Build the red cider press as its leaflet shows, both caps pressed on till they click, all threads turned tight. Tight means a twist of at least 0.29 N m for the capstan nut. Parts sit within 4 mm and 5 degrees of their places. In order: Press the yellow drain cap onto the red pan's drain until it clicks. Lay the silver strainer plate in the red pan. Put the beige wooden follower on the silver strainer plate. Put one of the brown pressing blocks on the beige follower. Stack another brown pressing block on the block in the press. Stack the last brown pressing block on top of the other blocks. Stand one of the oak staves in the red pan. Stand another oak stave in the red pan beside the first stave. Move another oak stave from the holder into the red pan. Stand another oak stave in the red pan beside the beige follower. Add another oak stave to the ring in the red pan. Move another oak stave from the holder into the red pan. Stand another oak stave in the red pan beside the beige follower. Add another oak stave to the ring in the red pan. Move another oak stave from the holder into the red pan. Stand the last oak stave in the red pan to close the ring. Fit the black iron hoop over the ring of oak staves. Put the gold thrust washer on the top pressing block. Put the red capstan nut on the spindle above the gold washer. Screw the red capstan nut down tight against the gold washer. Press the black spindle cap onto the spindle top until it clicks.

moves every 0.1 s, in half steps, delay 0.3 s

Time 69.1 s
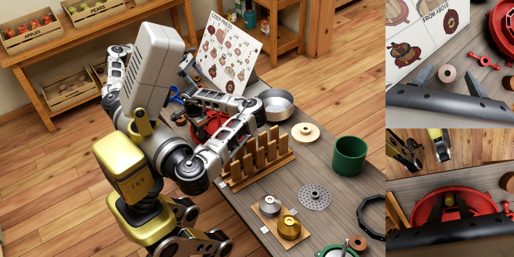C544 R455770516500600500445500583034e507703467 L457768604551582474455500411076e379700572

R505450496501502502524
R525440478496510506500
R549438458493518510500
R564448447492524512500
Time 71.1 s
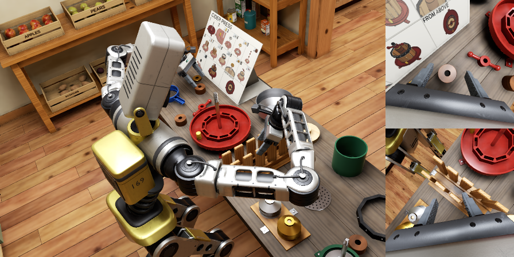C544 R514746468454588510521499598058e530704391 L457768604551582474455500411076e379700572

R574534446507526515500
R573538447507526515500
R572542450508526512500
R570548451508526512500
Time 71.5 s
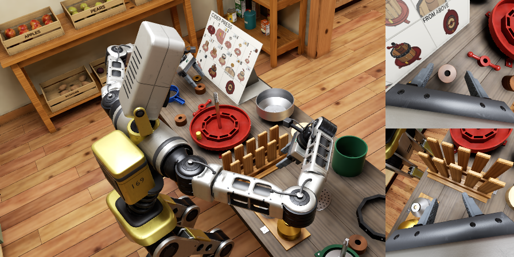C544 R530751455447581525542500591058e525706378 L457768604551582474455500411076e379699572

R563550456508524512500
R545550468506516508500
R527542481503510503500
R512524492
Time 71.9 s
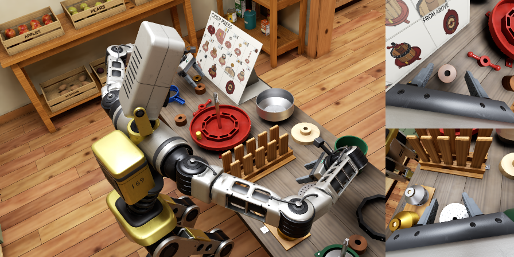C544 R546761444445573541559500580058e523710374 L457768604551582474455500411076e379699572

R504508498
hold
hold
hold
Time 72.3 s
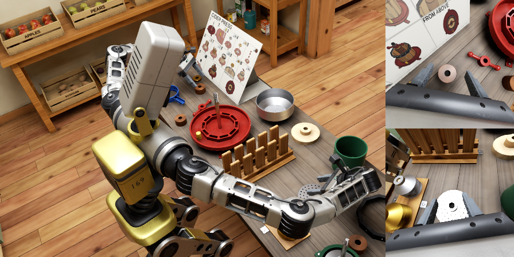C544 R553769439446569548566500575058e523713376 L457768604551582474455500411076e379699572

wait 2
R499522498
R498542496
R499548498
R500542500e507508515
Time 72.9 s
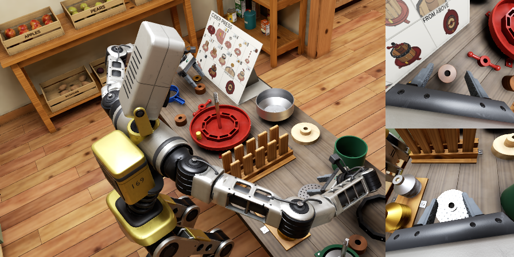C544 R553770439446569548566499575058e523713376 L457768604551582474455500411076e379699572

R500526500
hold
hold
R499500498498500501460
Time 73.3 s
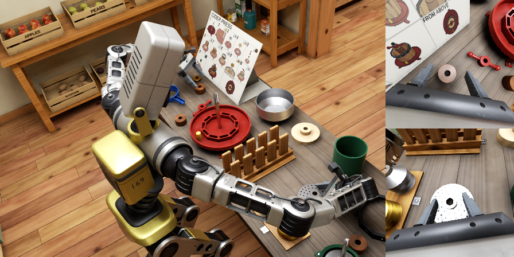C544 R553780438446569548566500575058e524716378 L457768604551582474455500411076e379699572

R499500498498500501460
R500500500500500500460
hold
hold
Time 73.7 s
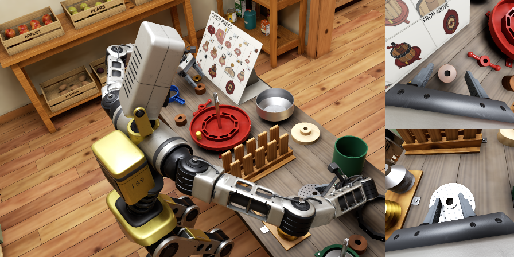C544 R553780438446569548566500575031e524716379 L457768604551582474455500411076e379699572

hold
R500470500
R497440503
R488418517
R475410531500502500500
R461416549501506502500
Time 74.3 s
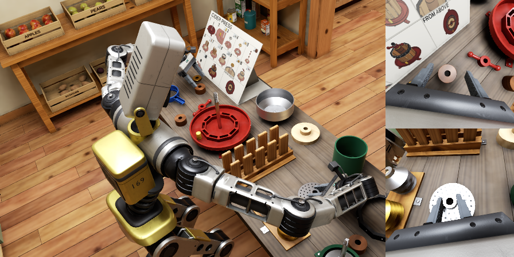C544 R553776438446570548566500575031e524715378 L457768604551582474455500411076e379700572

R447428562501506502500
R441438569501504502500
R442440570502506499500
R440442571502506499500
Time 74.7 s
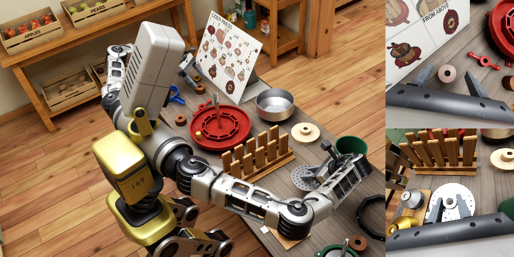C544 R546758447447570549568501573031e522709373 L457768604551582474455500411076e379699572

R439444569501506502500
R440448571501506502500e514484522
R439448574501506502500
R437450575501506502500
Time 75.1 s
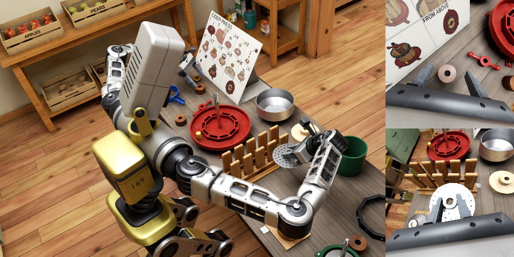C544 R533745462450570551571500570031e522707372 L457768604551582474455500411076e379699572

R437454575500506500500
R437454575500506500500
R436456576500506500500
R436460576503506501500e518474564
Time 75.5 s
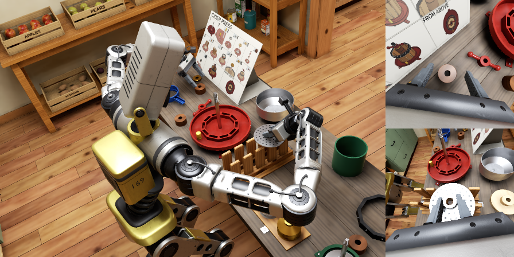C544 R519735479452570553575500567031e525704379 L457768604551582474455500411076e379700572

R436462576503508501500
R436466576500508500500
R435468578500506500500
R434470581500506500500
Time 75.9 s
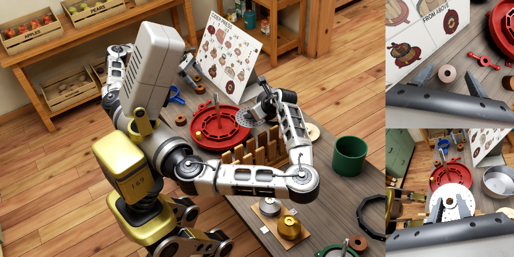C544 R505726496455569556578500563031e530700392 L457768604551582474455500411076e379699572

R435472580500508500500e494460588
R435478578503508501500e486458585
R436484576503506501500
R452502559500506500500
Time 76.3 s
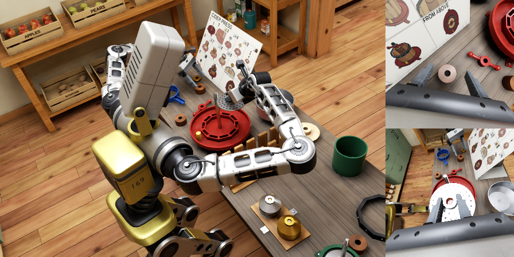C544 R489719514458570557581500559031e532693411 L457768604551582474455500411076e379699572

R472518539
R488516517
hold
hold
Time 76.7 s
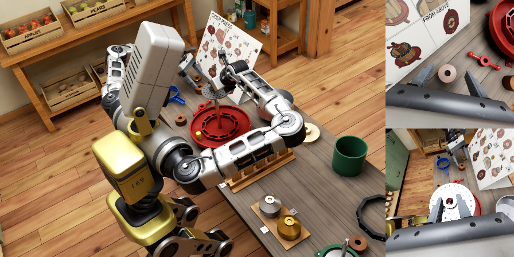C544 R477718528460570559583500556031e528685428 L457768605551582474455500411076e379699572

hold
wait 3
R503510501
R503524503
R501534502
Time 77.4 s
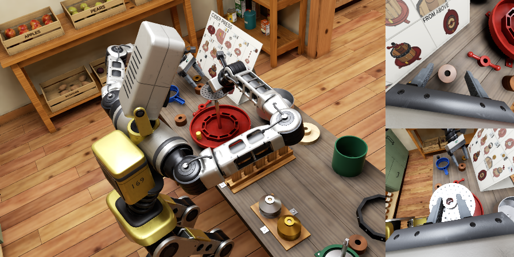C544 R476720529460570560583500555031e528686431 L457768604551582474455500411076e379699572

R498542501
R500564500
R500580500
R500590500
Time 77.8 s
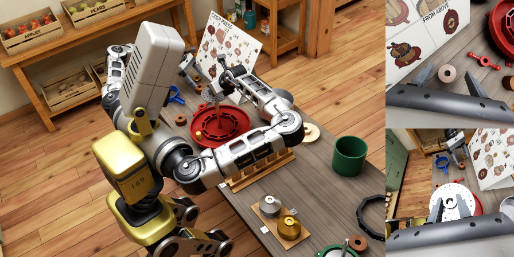C544 R476725530460570560583500555031e528688431 L457768604551582474455500411076e379699572

R502594499e502538505
R502592499
R502590499
R502586499
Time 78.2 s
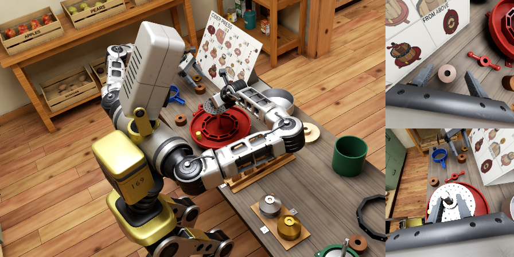C544 R476742530460570560583500555031e529696432 L457768604551582474455500411076e379699572

R502576499
R502554499
R500534500
R500514500
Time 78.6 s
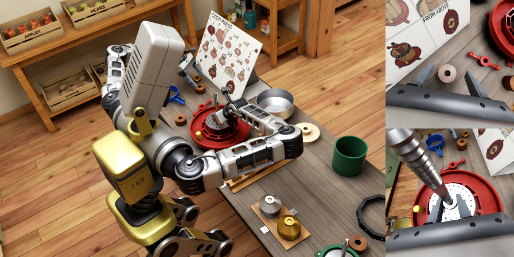C544 R476762530460569560583500555031e529706434 L457768604551582474455500411076e379699572

hold
hold
hold
hold
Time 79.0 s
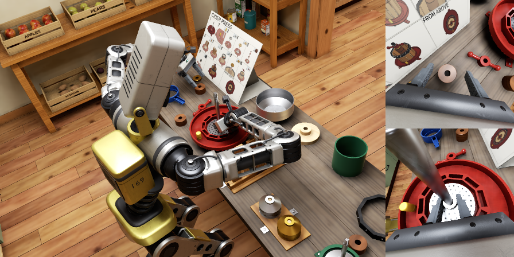C544 R476771530460569560583500555031e528711435 L457768604551582474455500411076e379699572

R500500500500500500521
hold
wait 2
R507492490
R516472473
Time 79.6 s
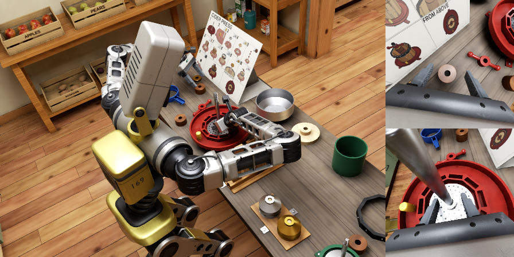C544 R476771530460569560583500555052e528711435 L457768604551582474455500411076e379699572

R535452462500502500514e518464448
R558442458500506500500 Le502494499
R576446465500510500500
R592456480501516502500
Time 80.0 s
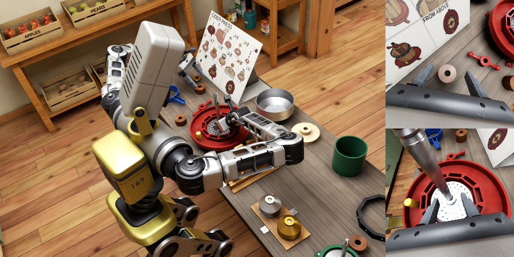C544 R479767526461569560583500555052e529709432 L457768604551582474455500411076e379699572

R603468490498520501500
R609474492500520500500
R610482491500520500500
R610490490500520500500
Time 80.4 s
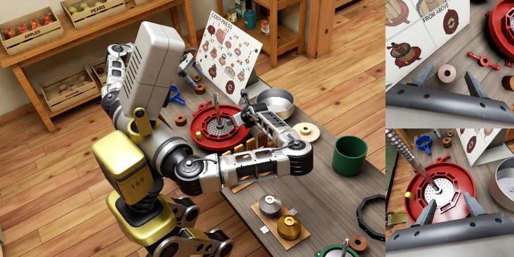C544 R497756520466569564589500546066e532703417 L457768604551582474455500411076e379699572

R610496491500520500500
R612504491500522500500
R610510491500522500500
R610518490499522498500
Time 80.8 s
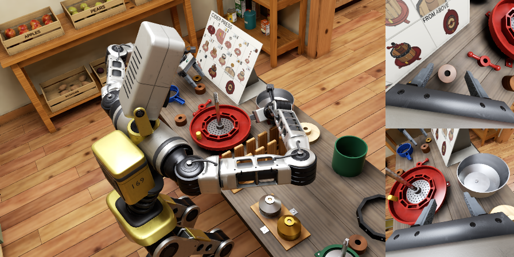C544 R522752518477569568595500532066e533704409 L457768604551582474455500411076e379699572

R608526490499520498500
R606532491500520500500
R586538491500516500500
R555544495501510497500
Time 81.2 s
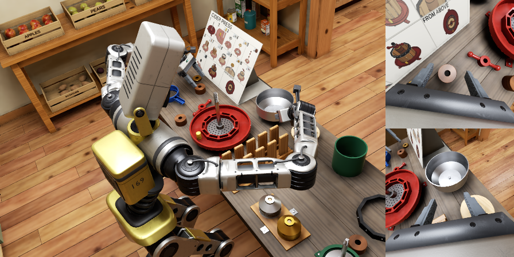C544 R546755516488570571599500516066e532707408 L457768604551582474455500411076e379699572

R525536497501506497500
R509518500500504500500
hold
hold
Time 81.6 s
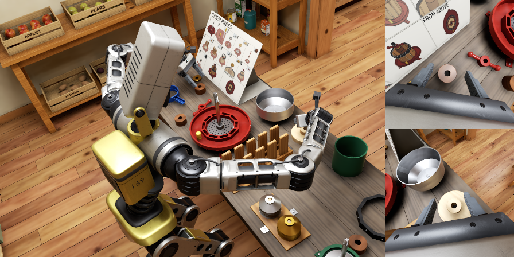C544 R562764514495569572600500507066e532712411 L457768604551582474455500411076e379699572

hold
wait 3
R499522498
R497544499499498498500
R498552501
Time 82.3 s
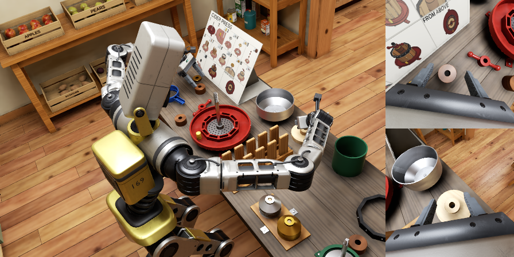C544 R563765514496569572600500505066e532714412 L457768604551582474455500411076e379699572

R500544500
R500528500e498506505
Re499500503
hold
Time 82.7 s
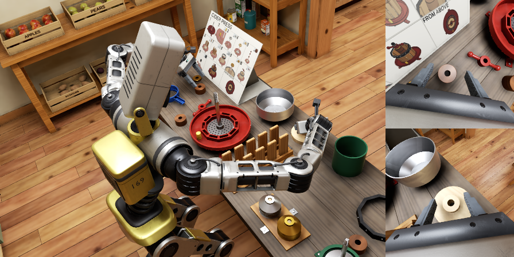C544 R563772514496570572600500506066e531717413 L457768604551582474455500411076e379699572

R499500498500500500460
R500500500500500500460
R500500500500500500460
R500500500500500500460
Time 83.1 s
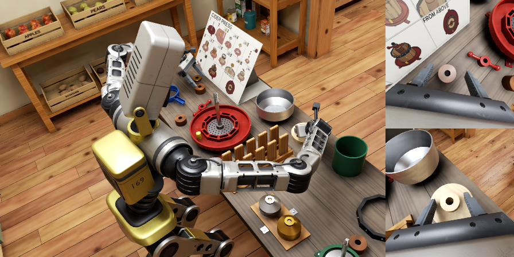C544 R563776514496570572600500506066e531719414 L457768604551582474455500411076e379698572

R500500500500500500490
R500500500500500500490
R500500500500500500490
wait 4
R500472500
R500440500
R495412502
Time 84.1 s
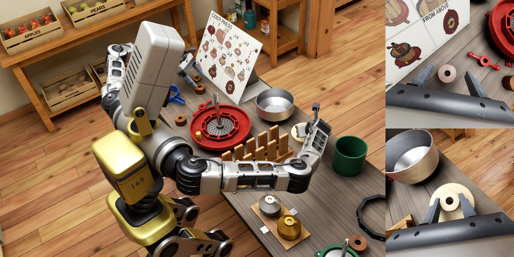C544 R562776514496569572600499506043e531719414 L457768604551582474455500411076e379699572

R484400503
R465402505
R445412510e503444483
R430424514501500502500e499444489
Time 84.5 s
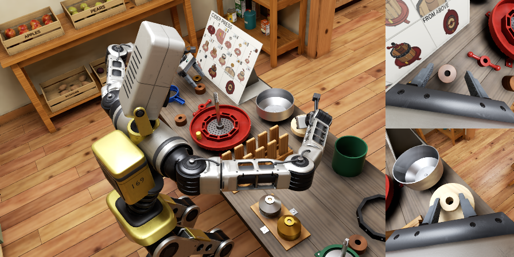C544 R562762514496570572600499506043e532713412 L457768604551582474455500411076e379699572

R419430515e498448490
R414438515e497454497
R414436515e496456500
R411442517e494458511
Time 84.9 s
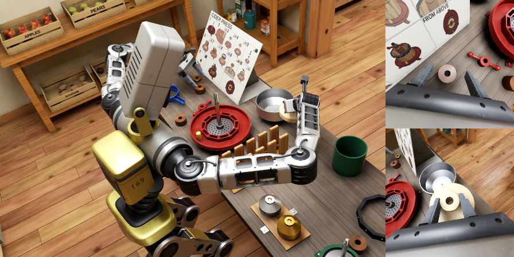C544 R549743517496570572600500506043e532700408 L457768604551582474455500411076e379699572

R409446517
R407450518
R406450516
R405454517
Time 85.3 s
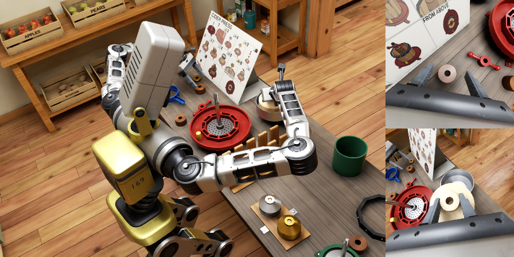C544 R529730520496569572600500506043e531690408 L457768604551582474455500411076e379699572

R403460518
R401466519e478450543
R399468520
R398474518
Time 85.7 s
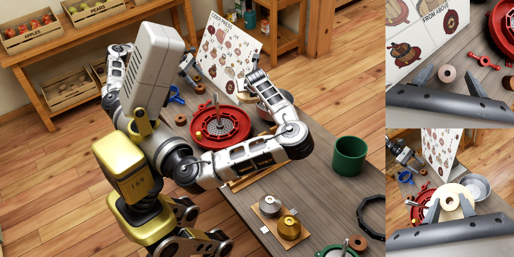C544 R508719524496569572600500506043e529681413 L457768604551582474455500411076e379699572

R403484518
R427504514
R453520508
R479518503
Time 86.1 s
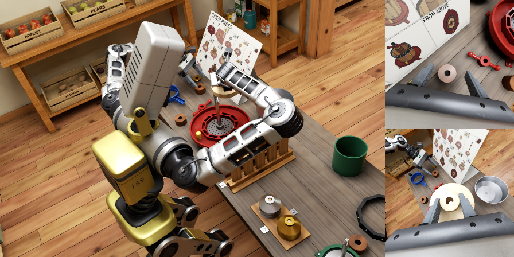C544 R486713528496569572600500506043e524670424 L457768604551582474455500411076e379699572

R494506501
hold
hold
hold
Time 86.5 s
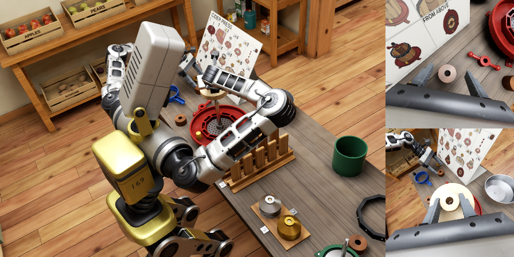C544 R477716530496569572600500506043e520668432 L457768604551582474455500411076e379699572

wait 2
R502512499
R504524500
R503530501
R500536500e503510507
R499556498e506520513
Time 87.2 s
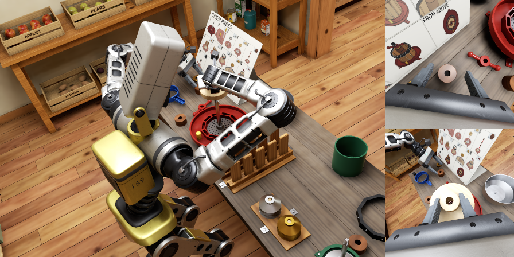C544 R477717530496569572600500506043e520668432 L457768604551582474455500411076e379699572

R500572500e511536519
R502582499e511548524
R501586497
R501586497
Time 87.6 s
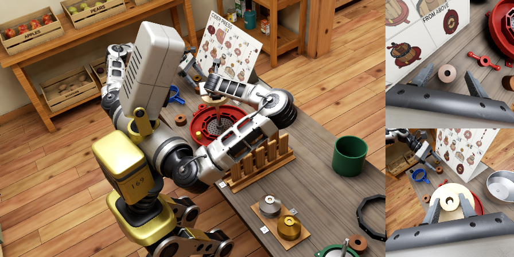C544 R477726530496569572600500506043e522672434 L457768604551582474455500411076e379699572

R502584499
R502578499e507556515
R502568499
R502550499
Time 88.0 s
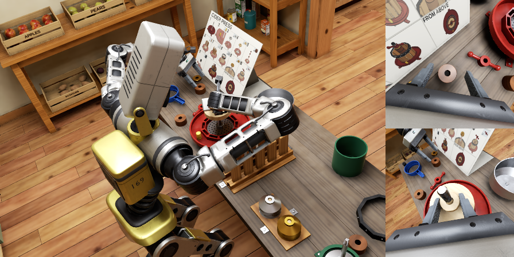C544 R477745530495569572600500506043e525685438 L457768604551582474455500411076e379699572

R502532499
R501514497
hold
hold
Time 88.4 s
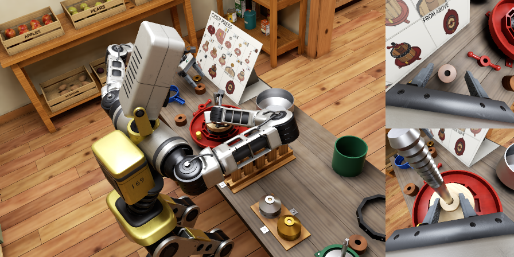C544 R477760530495569572600500506043e526697441 L457768604551582474455500411076e379699572

hold
hold
R500500500500500500500
L500500500
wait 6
R500500500500500500517
hold
hold
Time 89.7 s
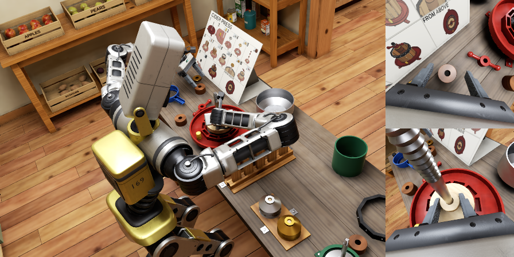C544 R477761530496569573600500506043e526698441 L457768604551582474455500411076e379699572

hold
R500496496 L500504500
R502484479498500501500 L500518500
R507468462 L501534502
R518452448498502501500 L501544502
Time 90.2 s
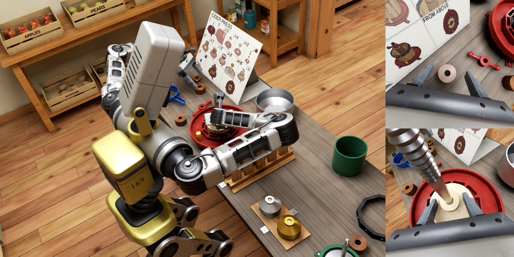C544 R477761530496569573600500506060e526698441 L457768604551582474455500411076e379699572

R534446439500504500516e514448425 L500548500
R552448441500506500500 L500542500
R567454445500508500500 L500532500500500500460
R574458446500510500500 L500518500500500500460
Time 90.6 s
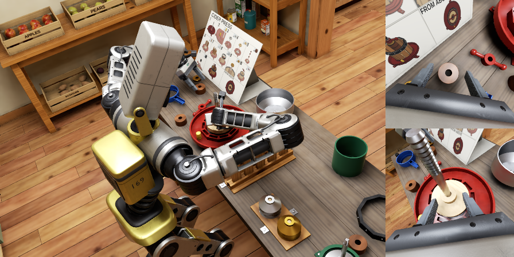C544 R479755522496569572600500505060e528693433 L457774605551582474455500411076e381701573

R575460448500510500500e491466403 L500506500500500500460
R576460450498510501500 L500500500500500500460
R577460452498510501500 L500500500500500500490
R577460452500510500500 L500500500500500500490
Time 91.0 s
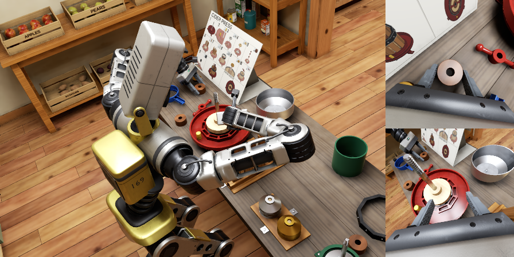C544 R493744509500569572600500500076e530684412 L457781605551582474455500411051e383705573

R577460452499510498500 L500500500500500500490
R576462450499510498500
R572464452500508500500e475512435
R560472462500506500500
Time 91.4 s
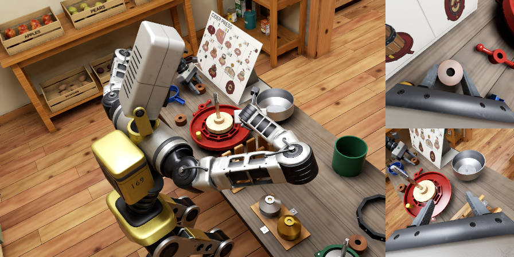C544 R510735498505569572600500492076e526680391 L457781605551582474455500411051e383705573

R539480475500504500500
R520490486
hold
R500500500499502498500
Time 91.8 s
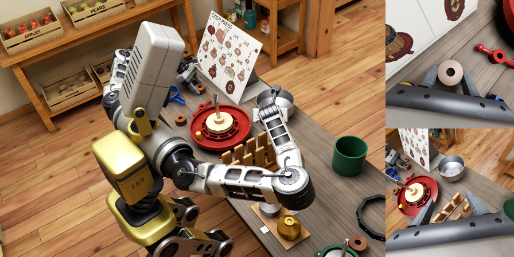C544 R525727488510569572599500486076e521683377 L457781605551582474455500411051e383705573

hold
hold
R512510479495506502500 L500474500
R525522453488512503500 L499446498
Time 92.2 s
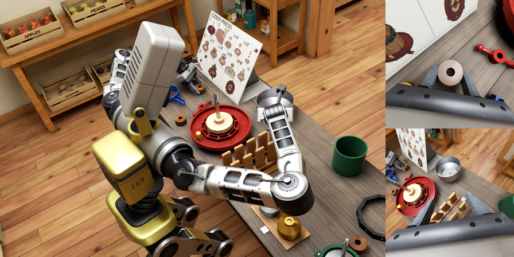C544 R528726486511569571599500484076e520684375 L457781605551582474455500411051e383705573

R536532429484516503500 L503424488
R543538417482520504500 L507414477
R545540411481522506500 L511416457
R544540409479522507500 L515424441
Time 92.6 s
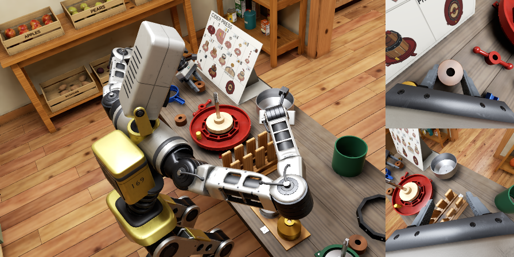C544 R530728481514572568598500480076e519686372 L457776605551582474455500411051e381702573

R544540409479522507500 L518430433
R545540411479522507500 L520434429
R545540411480522509500 L521436426
R543540410481522511500 L519436425
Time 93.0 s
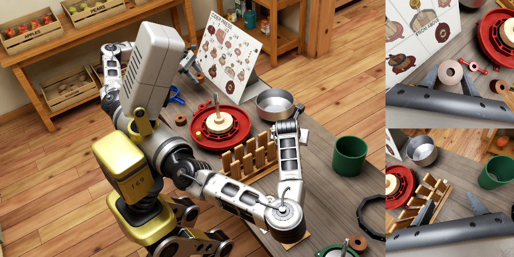C544 R540737462520582554593500464076e514695362 L460758596551582474455500411051e373695571

R543538410481522511500 L520438423
R543538410481520511500 L522442422
R543540410481520511500 L523446421
R543538410483522512500 L523448419
